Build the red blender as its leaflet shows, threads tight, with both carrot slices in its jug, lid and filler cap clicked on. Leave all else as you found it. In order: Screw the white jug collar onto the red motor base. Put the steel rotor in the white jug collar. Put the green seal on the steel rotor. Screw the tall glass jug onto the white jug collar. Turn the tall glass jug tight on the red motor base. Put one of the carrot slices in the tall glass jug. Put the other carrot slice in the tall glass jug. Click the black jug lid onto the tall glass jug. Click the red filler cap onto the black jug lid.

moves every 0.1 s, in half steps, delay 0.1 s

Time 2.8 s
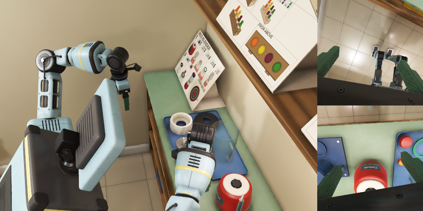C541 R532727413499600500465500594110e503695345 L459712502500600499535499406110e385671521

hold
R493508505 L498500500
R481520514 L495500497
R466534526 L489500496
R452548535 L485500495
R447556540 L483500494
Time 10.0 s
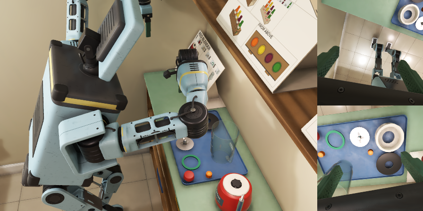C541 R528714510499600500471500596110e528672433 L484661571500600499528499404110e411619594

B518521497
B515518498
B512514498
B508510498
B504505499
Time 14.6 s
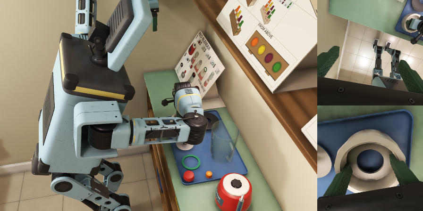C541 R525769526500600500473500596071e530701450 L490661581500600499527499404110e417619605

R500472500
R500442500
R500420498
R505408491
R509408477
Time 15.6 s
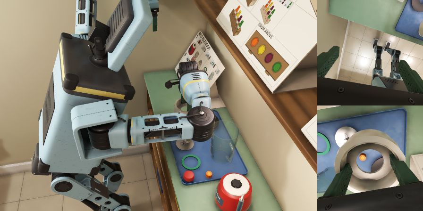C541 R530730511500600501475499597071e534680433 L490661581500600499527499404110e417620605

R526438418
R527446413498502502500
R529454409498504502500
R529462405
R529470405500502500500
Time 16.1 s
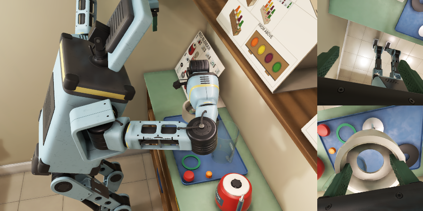C541 R537717490499600501478499597071e532675416 L490661581500600499527499404110e417620605

R534478401500504500500e472494416
R534486401498504500500e468496418
R536494400e465500423
R538504402498502500500
R540512402500502500500
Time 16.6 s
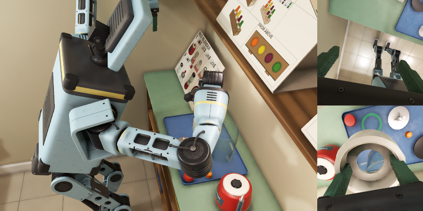C541 R548713460500600500480500598071e522675389 L490661581500600499527499404110e417619605

R540520404
R541524408
R540530414
R537532426
R531530441
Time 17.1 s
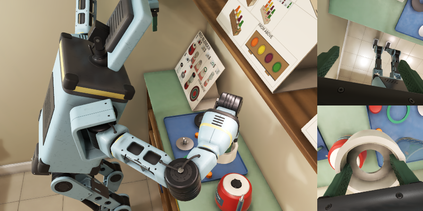C541 R559720437499600501481499598071e513680375 L490661581500600499527499404110e417619605

R523520462
R513512477
R507506491
hold
R500500500
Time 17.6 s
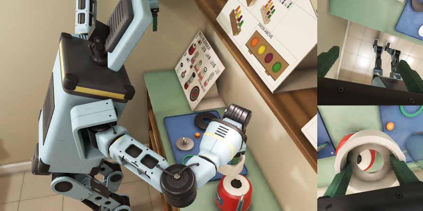C541 R563723431500600501481499598071e512682374 L490661581500600499527499404110e417619605

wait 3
R503504494
R510510485
R517522472
R523532462
R525538461498500500500
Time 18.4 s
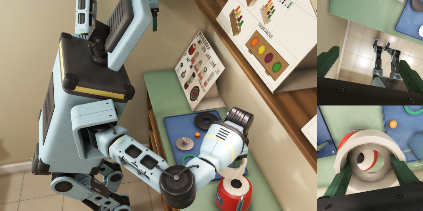C541 R565726427500600501481499598071e511683373 L490661581500600499527499404110e417619605

R524540465e493504493
R517540474
R512536483
R505534493
R502530498
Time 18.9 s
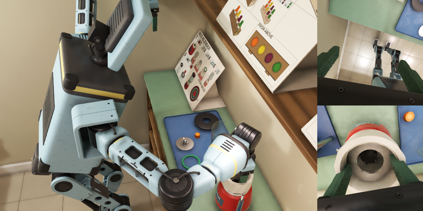C541 R570737419500600500481500598071e509685371 L490661581500600499527499404110e417619605

R500522500
R500514500
hold
hold
hold
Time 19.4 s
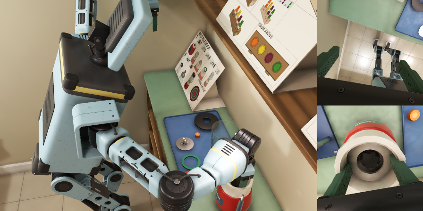C541 R571742419500600500481500598071e509687371 L490661581500600499527499404110e417619605

hold
R498510502
R498516502498506500500
R498518500498534500500
R498520500500566500500
R498520500498582500500
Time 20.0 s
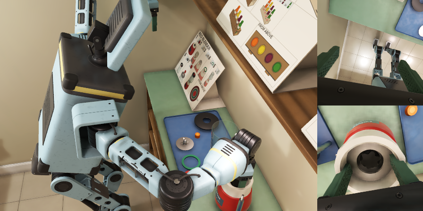C541 R571742419500600500506500600071e509687371 L489661581500600499527499404110e417619605

R498520500500584500500
R498520500500584500500
R498518500500580500500e498500498
R498518500500552500500
R498518498
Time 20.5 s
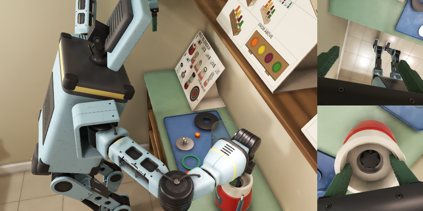C541 R570742419500600500564500577070e510687372 L489661581500600499527499404110e417619605

hold
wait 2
R500510498
R500504498498506500490
R500504498498506500490
R500502498500504500490
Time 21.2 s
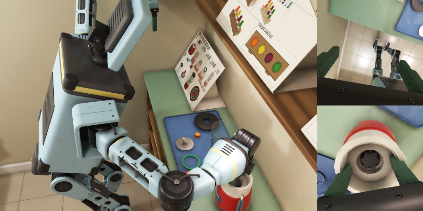C541 R570742419500600500567500574060e509687371 L490661581500600499527499404110e417619605

hold
hold
hold
R500498500
R500488500
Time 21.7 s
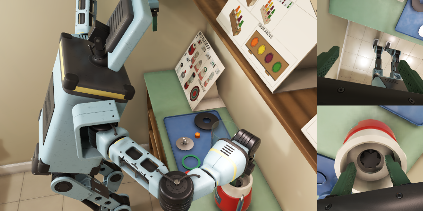C541 R570742419500600500568500573055e509687371 L490661581500600499527499404110e417619605

R500472500
R498452502
R496440503
R488442513
R479452524
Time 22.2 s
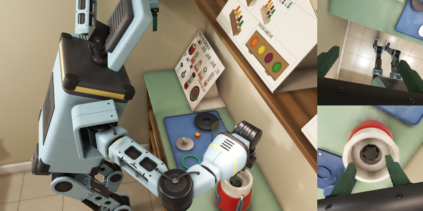C541 R570731420500600500568500573055e509684371 L490661581500600499527499404110e417619605

R463462544
R447470560500500500477
R437482571e509490509
R436494579e514488516
R438506583
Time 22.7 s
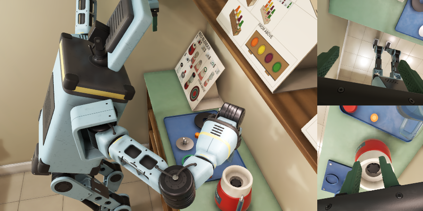C541 R555723436501600500568500573032e511681373 L490661581500600499527499404110e417619605

R437516585
R442528584
R448532584
R452540585
R456544585e539514559
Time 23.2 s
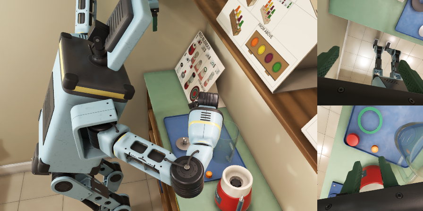C541 R539730459500600499568500573032e520684385 L490661581500600499527499404110e417619605

R460550584e539516565
R466554583e536522569
R470558581
R476562580
R481568576
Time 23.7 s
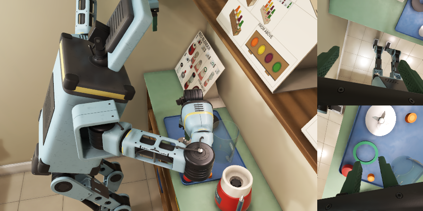C541 R530746482500600499568501573032e529690404 L490661581500600499527499404110e417619605

R486568571
R489562557
R495556544
R497542524
R499528510
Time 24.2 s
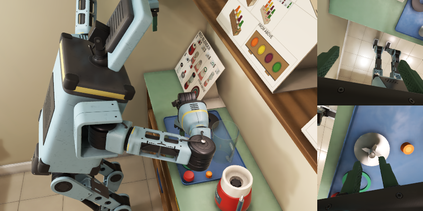C541 R527761495500600499568501573032e531700418 L490661581500600499527499404110e417620605

R500512502
hold
R500500500
hold
R502502500
R502512500
R504522500
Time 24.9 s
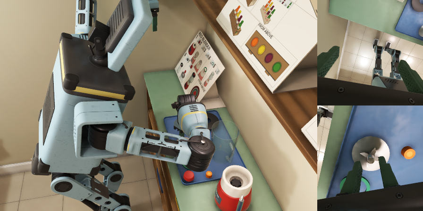C541 R527763496500600500568500573032e531701419 L490661581500600499527499404110e417620605

R502524500
R500520500502500500468
R500514500
hold
hold
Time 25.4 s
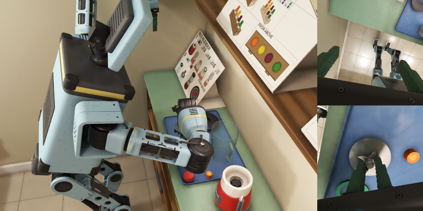C541 R528768496500600500568500573014e531703419 L490661581500600499527499404110e417620605

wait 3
R500488500
R500472498
R503446488
R507426477e503454474
R509416457
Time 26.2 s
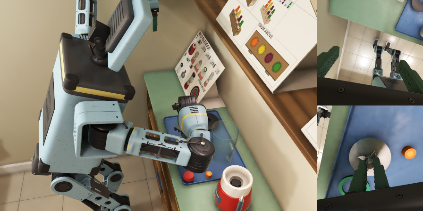C541 R528760494500600501568499573013e531698415 L490661581500600499527499404110e417619605

R513416441
R515424427
R517426422
R518432418
R520436416
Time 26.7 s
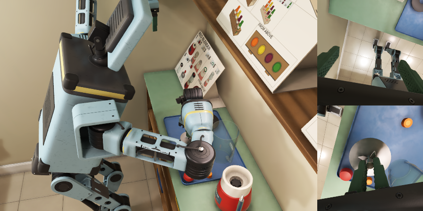C541 R532739476500600501568499573013e526687396 L490661581500600499527499404110e417619605

R525442412
R529446411
R533450409e457476438
R537454410e455478440
R543462408
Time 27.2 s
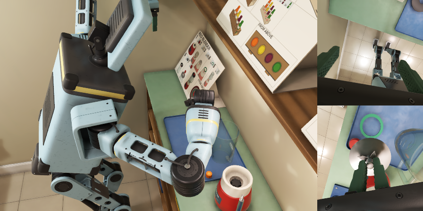C541 R539725455500600501568499573013e517681381 L490661581500600499527499404110e417619605

R551468409498500500500
R559478412
R566488417
R573502428
R576514437
